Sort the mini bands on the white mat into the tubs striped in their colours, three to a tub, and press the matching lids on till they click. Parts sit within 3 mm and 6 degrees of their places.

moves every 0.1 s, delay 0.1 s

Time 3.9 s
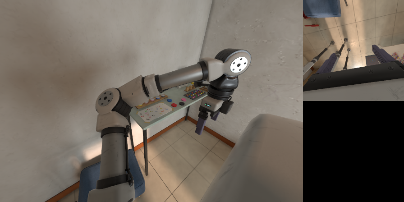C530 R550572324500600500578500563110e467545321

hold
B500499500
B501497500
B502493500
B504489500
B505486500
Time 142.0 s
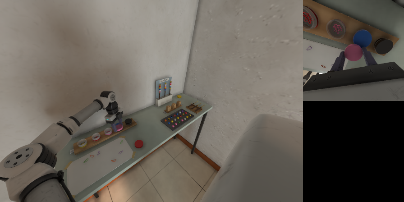C530 R438627373510599496532501595052e410576290

R458501497
R469502498500500499500
R483503499
R494504500
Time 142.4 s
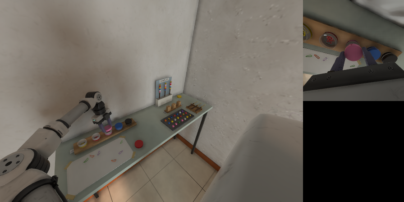C530 R422627372513599495532501595052e408577286

hold
R501501500
hold
hold
hold
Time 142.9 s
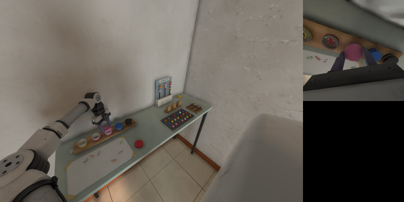C530 R421628372513599495532501595052e408577285

R501504501
R501507501
R502506500
R503502499
R502501499
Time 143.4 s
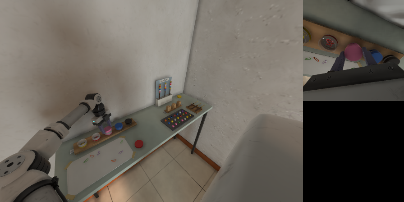C530 R422630372513599495532501595052e408578285

R500501499500500501500
R500502500501500504500
R500502500503500507500e498500497
R500502500503500509500
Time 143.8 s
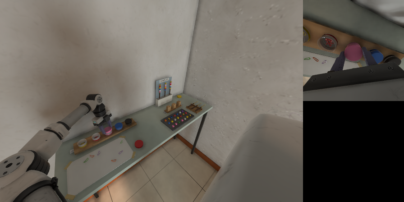C530 R422631372510599495532501595052e408578285

R499503500503500508500
hold
hold
hold
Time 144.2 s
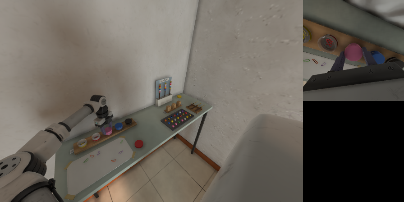C530 R422632372500600499532501595052e407577284

R500504500
R500508500
R500511500
R500514500
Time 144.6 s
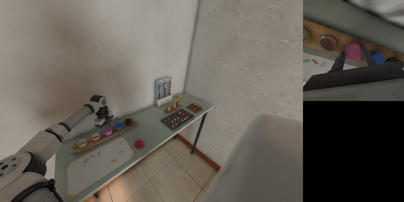C530 R422632372500600500532500595052e407578284

hold
hold
R500507500
R500502500499499500510
R500501500499500500508
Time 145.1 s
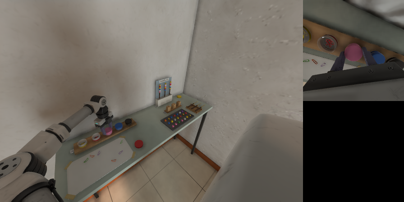C530 R422632372500600500533500595052e407578284

R500501500500500500500
hold
hold
hold
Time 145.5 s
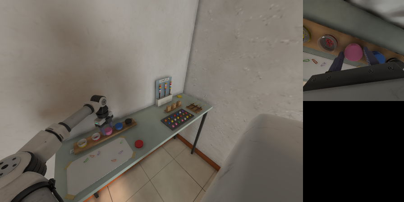C530 R422632372500600499532501595060e407577284

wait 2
R500496500
R500492500
R500487500
R503486499
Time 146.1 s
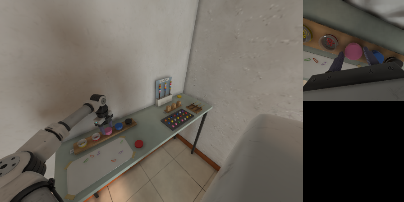C530 R422630372500600499532501595060e407577284

R517490493
R533496487500500500506
R543501484
R547504482
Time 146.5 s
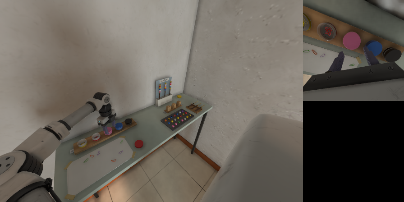C530 R431626368500600499532501595060e407574283

R549506481
R549507481
R549508481
R549508481
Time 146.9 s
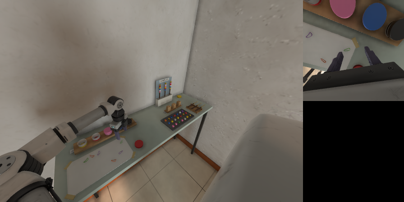C530 R452629360500600500532501595066e407574283

R548507482
R544506483
R536506486
R526506490
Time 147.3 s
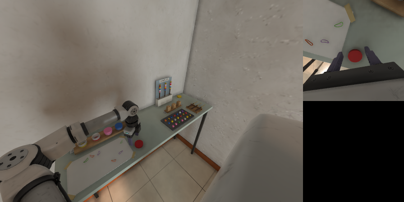C530 R471632353500600500532501595066e409574288

R515505494
R505504498
hold
hold
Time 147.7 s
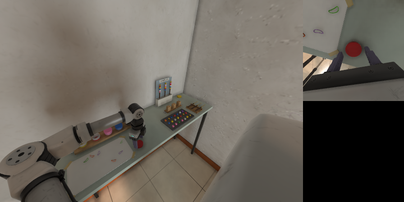C530 R477634351500600499532501595066e411575290

hold
R500508500e500508501
R500515500
R500513500
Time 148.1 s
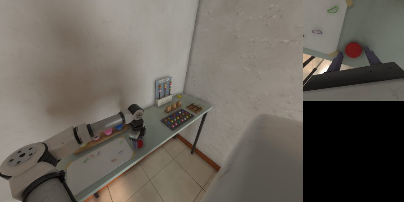C530 R477636351500600499532501595066e411576290

R500506500
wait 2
R500500500500500500478
hold
R500501500
hold
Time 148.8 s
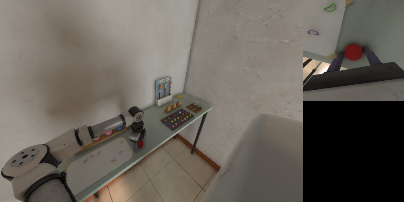C530 R477638351500600499532501595066e411579290

hold
hold
hold
hold
R500492500
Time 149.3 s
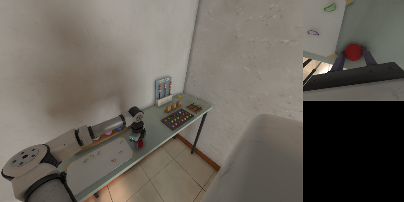C530 R477639351500600499532501595052e411579290

R497485500
R482484502500500499500
R466487505499500498500
R454490507499500497500
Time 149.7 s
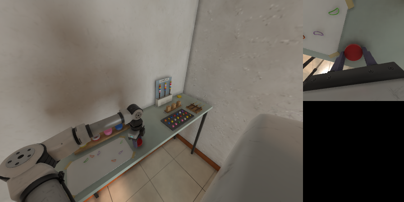C530 R474634351500600499532500595052e410577289

R449492507499500497500
R447492507499500498500
R447492507499500498500
R447493507499500498500
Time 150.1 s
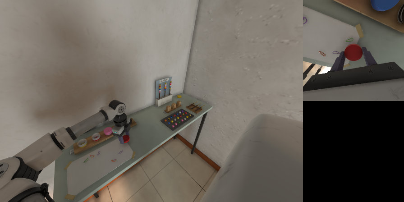C530 R453630354505600498532501595052e404577278

R447493507499500498500
R447494507499500498500
R447495507499500498500
R449497507499500498500
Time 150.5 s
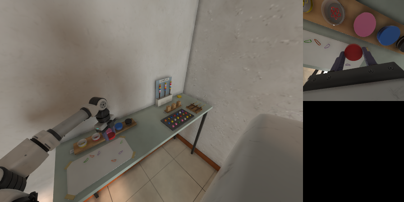C530 R431627357509600496532501595052e402577273

R452498507499500498500
R460500506499500498500
R471502504
R485504503500500500500
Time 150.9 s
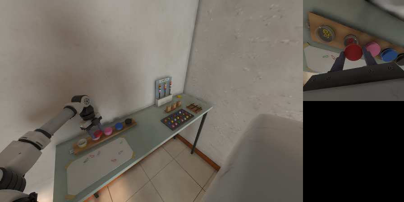C530 R411626359513599494532501595052e402577273

R495504501
hold
hold
hold
